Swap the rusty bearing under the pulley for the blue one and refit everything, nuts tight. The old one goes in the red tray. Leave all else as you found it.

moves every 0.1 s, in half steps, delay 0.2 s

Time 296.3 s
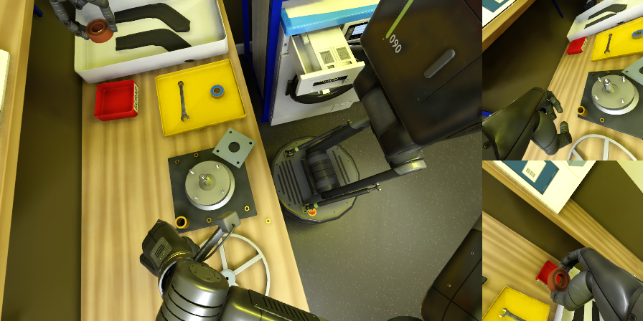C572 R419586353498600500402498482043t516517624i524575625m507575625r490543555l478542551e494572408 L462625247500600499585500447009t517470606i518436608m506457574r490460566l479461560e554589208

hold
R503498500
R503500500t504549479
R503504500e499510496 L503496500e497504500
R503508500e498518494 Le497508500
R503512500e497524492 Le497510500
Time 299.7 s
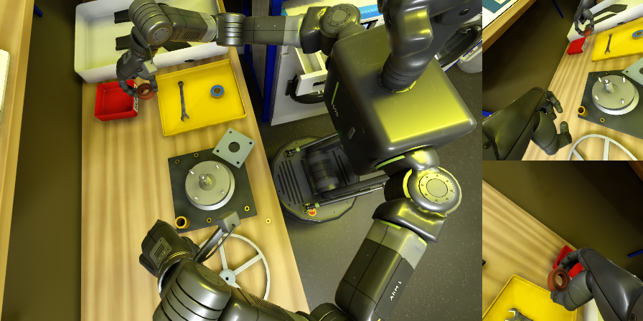C572 R419640352498600500402498482043t516517624i524575625m507575625r490543555l478542551e484639406 L462624247500600499585500447009t517470606i518436608m506457574r490460566l479461560e537621204

R503532500e478552494 Le473528500
R503530500e477550492 Le471528501
R503526500t504549479e480546493 Le474524502
R503522500e484538492 L501498502e478520504
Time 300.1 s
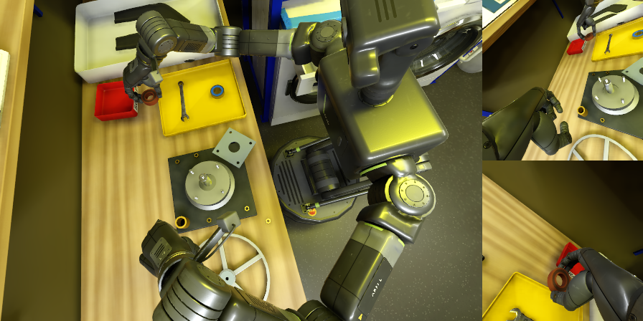C572 R419648352498600500402498482043t516517624i524575625m507575625r490543555l478542551e480650405 L462624247500600499585500447009t517470606i518436608m506457574r490460566l479461560e532627204

R504518502e487534492 Le482516503
R504516502e488530494 Le484514502
R503522500e490530493 L500504500
R499522498e491526492
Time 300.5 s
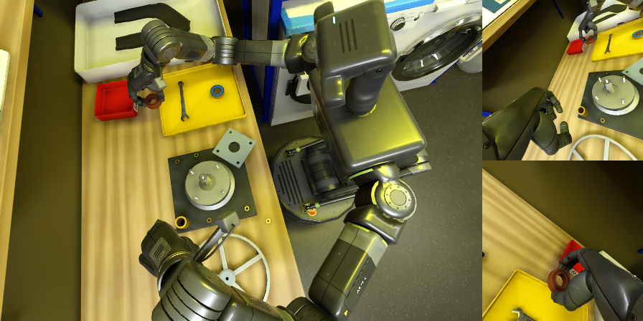C572 R419652352498600500402498482043t515517624i524574625m507575625r490543555l478542551e477658404 L462624247499600500585500447009t517470606i518436608m506457574r490460566l479461560e528630204

R497520500e491522492
R499500506500500500500e501496502 L499498506e503498500
Le503504498
R499500508 L498506504
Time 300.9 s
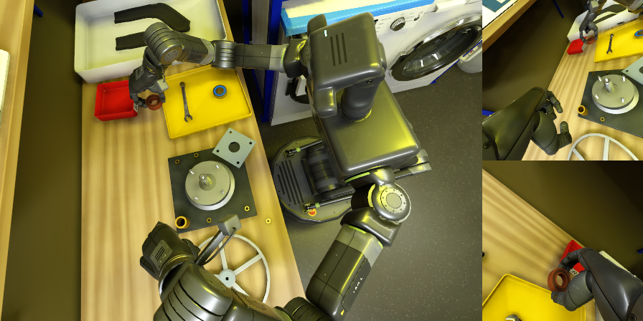C572 R420653352497600500402497482043t515517624i524574625m507575626r490543555l478542551e475661404 L463623246499600500585501447009t517470606i518436608m506457574r490460566l479461560e526631204

R500500507
hold
R501498502e501492504
R500500500e502484513
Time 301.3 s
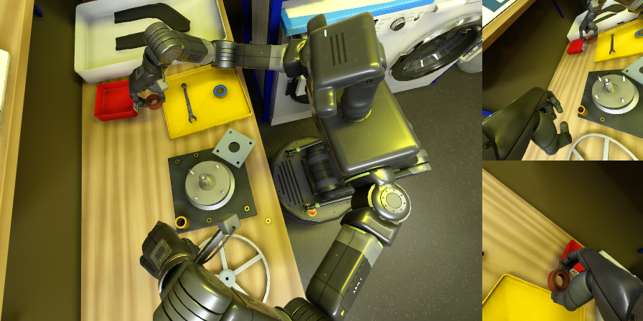C572 R420653353497600500402497482043t515517624i524574625m507575626r490543555l478542551e476661404 L462625247500600500585500447009t517470606i518436608m506457574r490460566l479461560e526631204

Re503478520
hold
hold
hold
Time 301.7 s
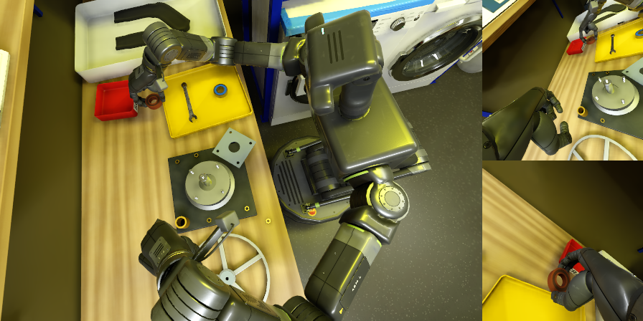C572 R419653353497600500402497483043t515517624i524574625m507575626r490543555l478542551e476658406 L462624247500600499585500447009t517470606i518436608m506457574r490460566l479461560e526631204

hold
hold
R503494500 L500502500
R503484500e501496492 L500504500e503500500
R506474501e505488486 Le509496498
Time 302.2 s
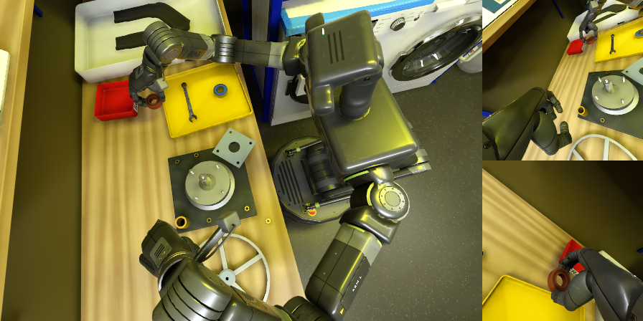C572 R419653353497600500402497482043t515517624i524574625m507575626r490543555l478542551e476658407 L462624247500600499585500447009t517470606i518436608m506457574r490460566l479461560e527631204

R506468501500500503500e509480486 Le514488499
R506464501e513474488 L503502500e519484499
R503460500e515466486 Le522482499
R500458500e516460485 Le523478501
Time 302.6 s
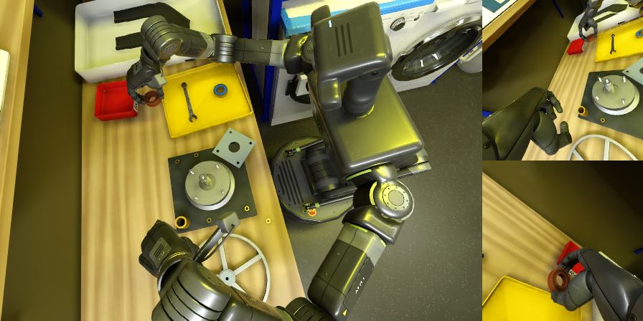C572 R420649353497600500402497483043t515517624i524574625m507575626r490543555l478542551e477655405 L462624247500600499585500447009t517470606i518436608m506457574r490460566l479461560e528630204

R500460500e516458485 Le524478502
R500462500e518460487 L503500500e524476502
R500466500e515464486 Le521476502
R500470500e512470486 Le518480501
